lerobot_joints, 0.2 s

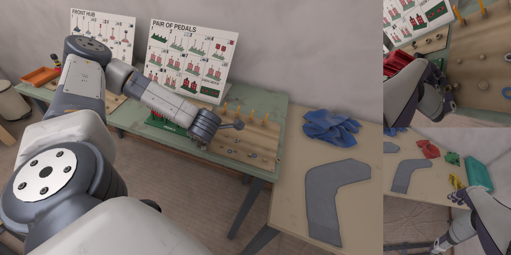R joints 61 101 -40 120 -89 71 -156, 425 -441 254, 0 0 -100, 100 0 0, 96, tips 15 -12 123, 21 106 124, 4 106 125, -13 107 122, -28 104 102. L joints 95 69 -123 129 40 -86 124, 433 362 -4, 0 0 -100, -59 -80 0, 6, tips 18 -31 106, 18 -62 107, 6 -43 68, -10 -40 61, -21 -40 55. Torso joints 677. Base. Head 47 46. Camera 104 59 534, 47 51 -72, 74 -68 0
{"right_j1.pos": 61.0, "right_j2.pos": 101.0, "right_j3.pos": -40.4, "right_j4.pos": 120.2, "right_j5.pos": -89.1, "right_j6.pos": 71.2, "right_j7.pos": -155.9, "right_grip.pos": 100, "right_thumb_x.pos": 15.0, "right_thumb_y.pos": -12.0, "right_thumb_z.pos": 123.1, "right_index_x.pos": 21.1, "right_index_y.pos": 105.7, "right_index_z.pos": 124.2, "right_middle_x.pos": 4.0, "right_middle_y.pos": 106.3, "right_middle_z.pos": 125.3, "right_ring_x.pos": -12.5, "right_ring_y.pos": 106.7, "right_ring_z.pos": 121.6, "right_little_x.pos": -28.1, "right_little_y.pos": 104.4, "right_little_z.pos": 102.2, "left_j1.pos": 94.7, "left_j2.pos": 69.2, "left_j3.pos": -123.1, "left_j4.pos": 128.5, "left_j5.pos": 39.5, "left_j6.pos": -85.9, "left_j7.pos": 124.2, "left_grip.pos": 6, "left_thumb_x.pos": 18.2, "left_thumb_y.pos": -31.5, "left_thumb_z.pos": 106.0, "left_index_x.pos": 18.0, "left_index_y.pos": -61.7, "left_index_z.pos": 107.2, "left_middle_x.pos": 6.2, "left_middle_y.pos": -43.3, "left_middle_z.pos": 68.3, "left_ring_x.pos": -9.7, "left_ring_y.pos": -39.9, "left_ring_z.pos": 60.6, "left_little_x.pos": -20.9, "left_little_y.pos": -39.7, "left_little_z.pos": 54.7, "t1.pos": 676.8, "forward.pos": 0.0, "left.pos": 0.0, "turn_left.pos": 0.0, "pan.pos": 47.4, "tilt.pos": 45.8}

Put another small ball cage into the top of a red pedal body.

{"right_j1.pos": 61.1, "right_j2.pos": 101.0, "right_j3.pos": -40.4, "right_j4.pos": 120.3, "right_j5.pos": -89.1, "right_j6.pos": 71.2, "right_j7.pos": -155.9, "right_grip.pos": 100, "right_thumb_x.pos": 14.9, "right_thumb_y.pos": -12.0, "right_thumb_z.pos": 123.1, "right_index_x.pos": 21.1, "right_index_y.pos": 105.6, "right_index_z.pos": 124.3, "right_middle_x.pos": 3.9, "right_middle_y.pos": 106.3, "right_middle_z.pos": 125.3, "right_ring_x.pos": -12.6, "right_ring_y.pos": 106.7, "right_ring_z.pos": 121.6, "right_little_x.pos": -28.2, "right_little_y.pos": 104.3, "right_little_z.pos": 102.2, "left_j1.pos": 95.5, "left_j2.pos": 69.8, "left_j3.pos": -122.5, "left_j4.pos": 129.0, "left_j5.pos": 40.4, "left_j6.pos": -86.6, "left_j7.pos": 123.3, "left_grip.pos": 2, "left_thumb_x.pos": 18.2, "left_thumb_y.pos": -33.5, "left_thumb_z.pos": 104.7, "left_index_x.pos": 19.1, "left_index_y.pos": -57.4, "left_index_z.pos": 106.0, "left_middle_x.pos": 6.2, "left_middle_y.pos": -43.3, "left_middle_z.pos": 66.1, "left_ring_x.pos": -9.8, "left_ring_y.pos": -41.0, "left_ring_z.pos": 58.3, "left_little_x.pos": -20.8, "left_little_y.pos": -39.7, "left_little_z.pos": 53.1, "t1.pos": 676.7, "forward.pos": -0.1, "left.pos": 0.0, "turn_left.pos": 0.0, "pan.pos": 47.4, "tilt.pos": 45.8}
